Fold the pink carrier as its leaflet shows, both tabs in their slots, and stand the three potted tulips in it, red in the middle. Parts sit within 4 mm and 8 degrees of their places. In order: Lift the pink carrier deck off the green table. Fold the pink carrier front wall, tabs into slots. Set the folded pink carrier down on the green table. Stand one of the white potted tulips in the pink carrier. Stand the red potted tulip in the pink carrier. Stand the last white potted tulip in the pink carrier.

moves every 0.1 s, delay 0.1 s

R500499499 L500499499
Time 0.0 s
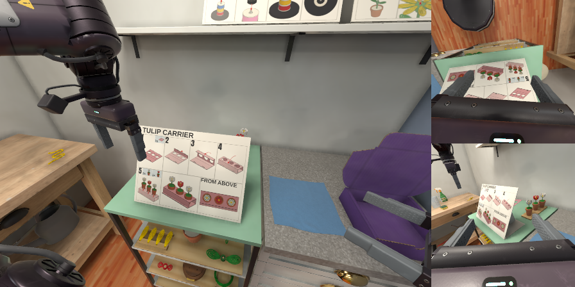C533 R562563294437512577578507563110e600614197 L442560333500600500410500543110e409495264 E526533

R500498499 L500498499
R499493499e500493500 L499493499e500493501
R499486499e499486500 L499486499e500486501
R500480498e500481500 L499480498e500481501
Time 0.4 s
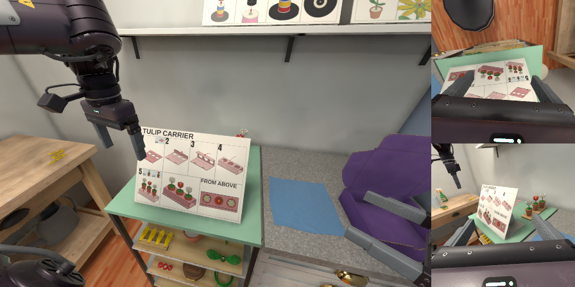C533 R562563294437512577578507563110e600614197 L441559333500600500410500543110e409495264 E526533

R500476498e503478502 L500477498e502479501
R500473499e505476503 L500473499e505477500
R500477499e503478502 L500476499e504478501
R500481499e499481500 L500481499e500480501
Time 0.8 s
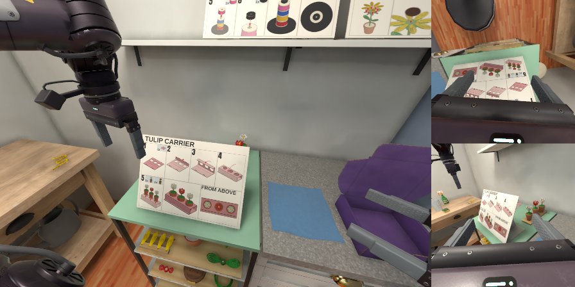C533 R562561294437512577578508563110e601613198 L441558333500600500410500543110e410494264 E526533

R499480499e500480500 L499480499e500480501
R499480499e500480500 L499480499e500480502
R499480498e500480500 L500480499e500480502
R500480498e500480500 L500480499e500480501
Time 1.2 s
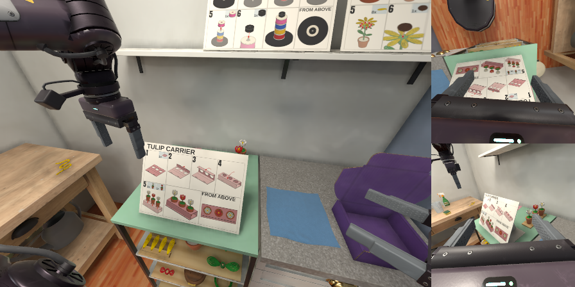C533 R562561294437512577578508563110e601613198 L442558333500600500410500543110e410494264 E526533

R500480499e500480500 L500480499e500480501
R500480499e500480500 L499480498e500480501
R499479499e501479500 L499479498e501479501
R499479499e500480500 L500479499e501479501
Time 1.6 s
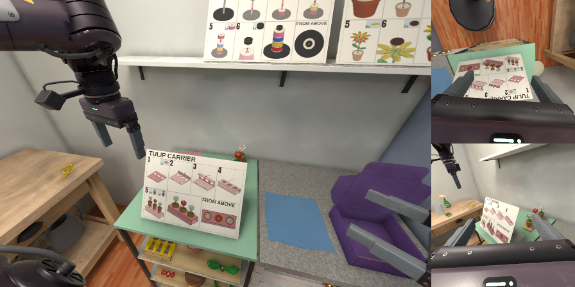C533 R562561294437512577578508563110e601613198 L441558333500600500410500543110e410494264 E526533

R500480498e499480500 L500480499e500480502
R500484498e497482498 L499484499e497482503
R499490499e496487497 L499490499e497487503
R499495499
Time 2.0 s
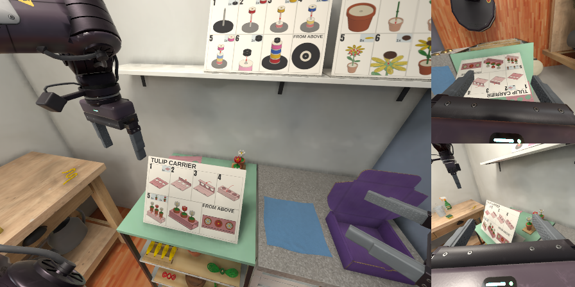C533 R562563294437512577578508563110e600614197 L441560333500600500410500543110e409495264 E526533

hold
R500499499 L500498499
hold
L500499498
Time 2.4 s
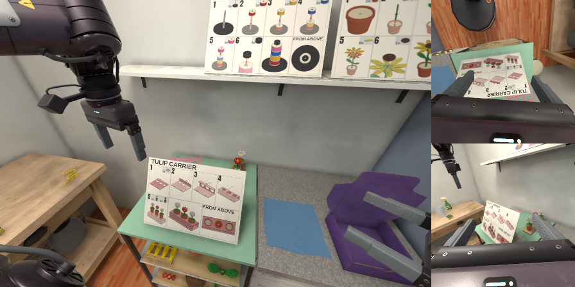C533 R562563294437512577578508563110e600614197 L441559333500600500410500543110e409495264 E526533

B500501501
B503504507
B507510517
B511518529
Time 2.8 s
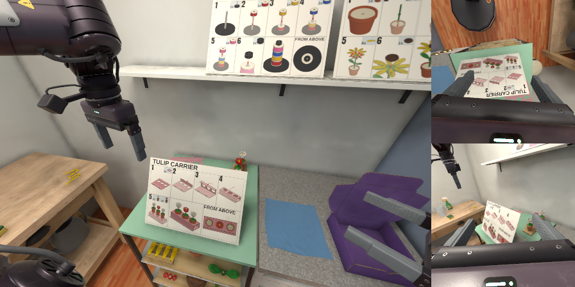C533 R562563295437511577578507563110e599614199 L441559333500600500410500543110e408495266 E526533

B515525540
B519531550
B522536559
B524540565
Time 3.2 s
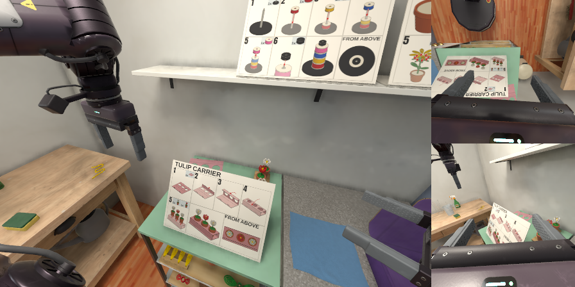C533 R562563295437512577578508563110e599614198 L441560333500600500410500543110e408495265 E526533

B525543570
B526546574
B527548577
B527547577
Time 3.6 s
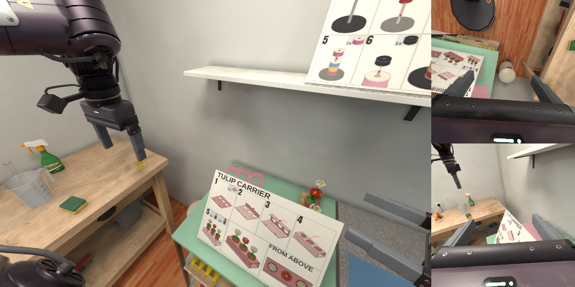C533 R562563294437512577578508563110e599614197 L441559333500600500410500543110e408495264 E526533

B526546574
B525544571
B524540566
B521536559
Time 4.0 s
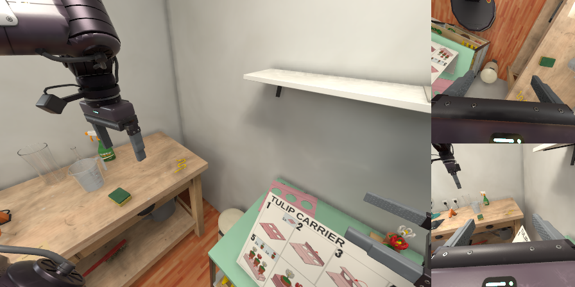C533 R562563294437512577578507563110e600614196 L441560332500600499410501543110e409495263 E526533

B518531550
B515525540
B512518530
B507511519
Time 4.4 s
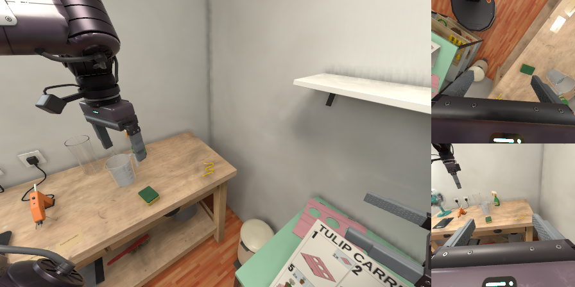C533 R562563294437512577578507563110e601614196 L442560332501600500410501543110e410495263 E526533

hold
hold
hold
hold
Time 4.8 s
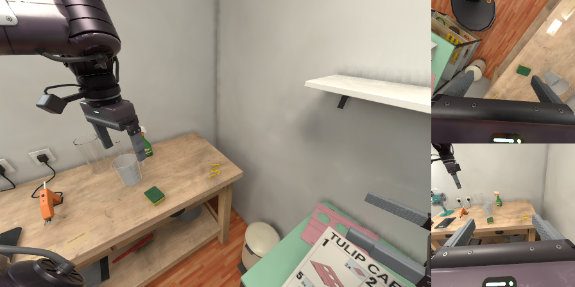C533 R562563294437512577578508563110e600614197 L442559333500600500410500543110e409495264 E526533

hold
hold
hold
hold
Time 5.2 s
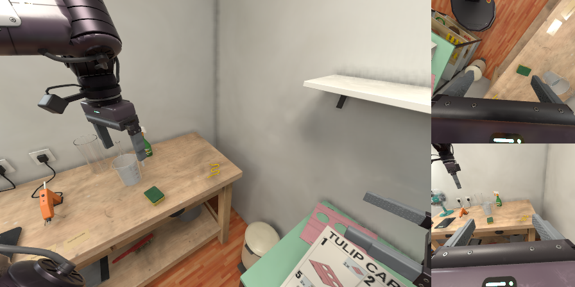C533 R562563294437512577578508563110e600614197 L442560333500600500410500543110e409495264 E526533

hold
hold
E498500
E483504
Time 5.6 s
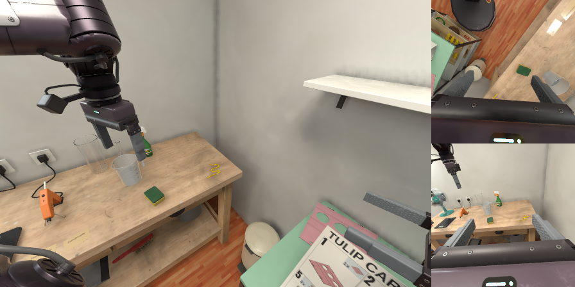C533 R562563294437512577578508563110e600614198 L441559333500600500410500543110e409495264 E525533

E455512
E421521
E391528
E371533
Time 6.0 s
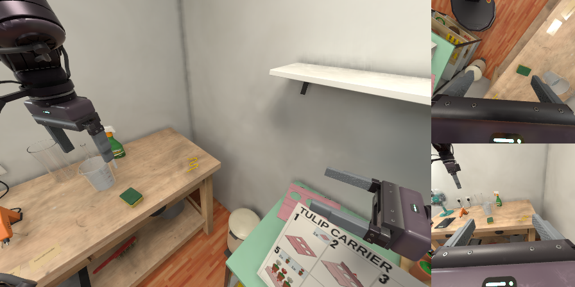C537 R541561310418512556557508582110e605612227 L414558313500600500401500516110e403493238 E509537

E364535
E371533
E392528
E424519
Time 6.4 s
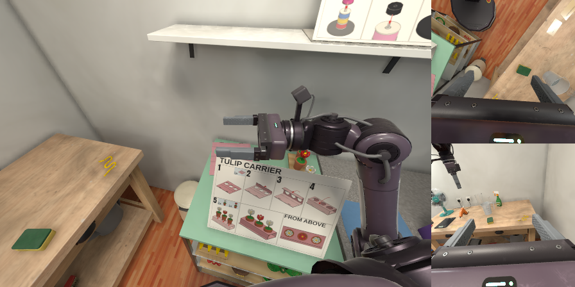C545 R491558321401512503504508600110e589609286 L383555256500600500408500460110e413490186 E477545

hold
hold
hold
hold
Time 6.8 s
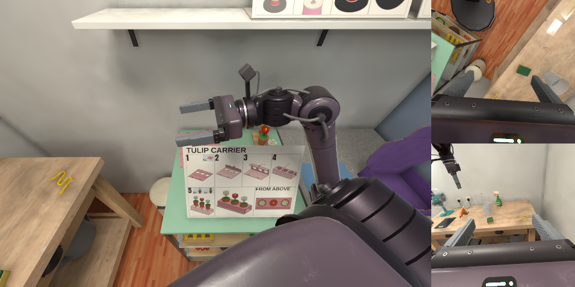C547 R478558319401512489490508599110e580609298 L380554239500600500415500448110e420490175 E468547

hold
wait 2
R493491506495500499460e508485515 L496502503505500497460
R483482514488499499460e507473531 L490506508510499495460e488511491
R473477521483499498460e494470542 L485509511513499493460e487514488
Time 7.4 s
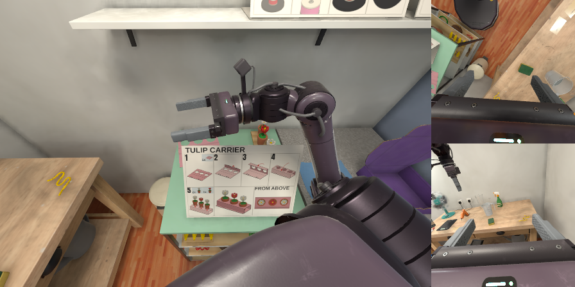C547 R474554323402512487489516598110e582603305 L378556241504600507415507447110e417492173 E468547

R467476525480499496500e479470546 L484510513515499492500e481520486
R461483526478500493460e469471544 L482510515517498491460
R456494524477500490461e462474538 L481511517519498490460
R456509520479501487500e460478530 L482513518519498490468
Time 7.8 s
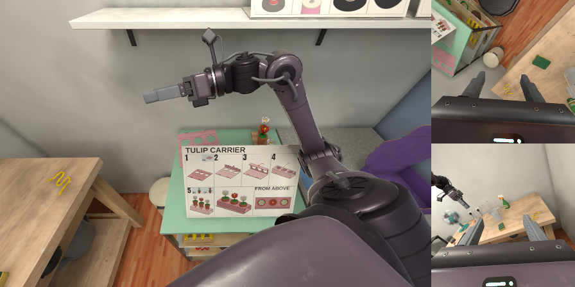C547 R458547334403516481491548587070e570590324 L370560248518593532419532450053e407503165 E468547

R458521517482502485500e467477524 L483515520518499490500
R464532517484504483500e475478518 L485516523518498489500
R471541517487505482500e480478514 L487517525518498489500
R478547516490506482500e484481511 L489518526517498489500
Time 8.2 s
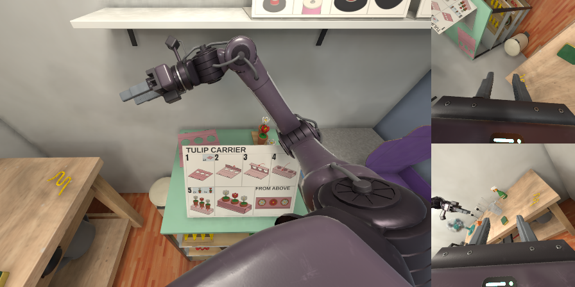C547 R441561342409535479510568573050e559581332 L363568259531577556428558461035e396522162 E468547

R485550517492507482500e486483509 L490519527516498489500
R492552518494507482500e488485507 L493519528515498490500
R497552519496507482500e488489505 L496519530513498490500
R503552520497508483500e491488505 L499518530512499491500
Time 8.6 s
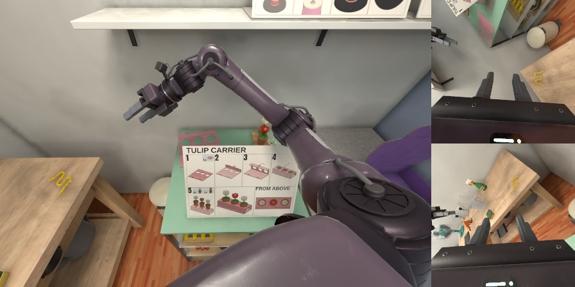C547 R436584350420557484536569563050e554574335 L359577272541556572441576474035e388541165 E468547

R507551523498509484500e492490504 L501519530511499491500
R513549526500509485500 L504517530511499491500
R516547526502509485500 L506517530510499492500
R519545527502509485500 L508517530509499492500
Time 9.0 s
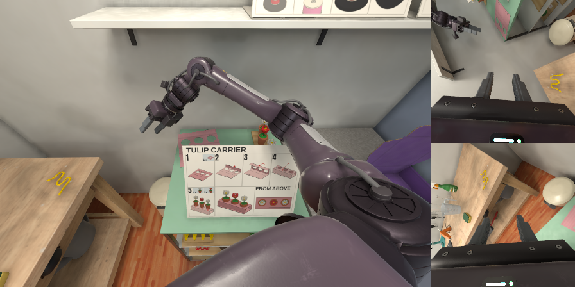C547 R440606361434575493559558556050e551572336 L359585286547538580452587487035e383554171 E468547

R521543528502509486500 L510516530508500492500
R524540531504510487500 L512515531508500493500
R528537533505510487500 L515512531507500493500e497528523
R530535533505510488500 L517512530506500493500e498525523
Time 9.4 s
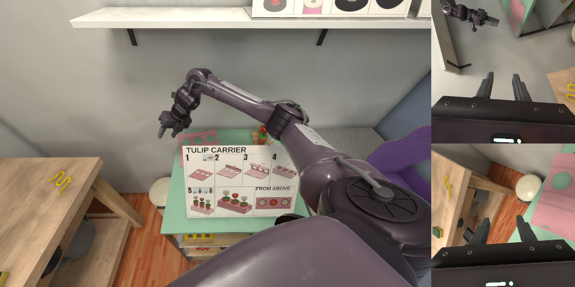C547 R450625375451587505577541548050e549571336 L364592300551522583463593498035e381568180 E468547

R531533533505510488500 L517511530506501494500
R532530534506510488500 L518510530506501494500
R534526536507510489500 L519509530505501495500
R537523537508511490500 L520509527504501495500
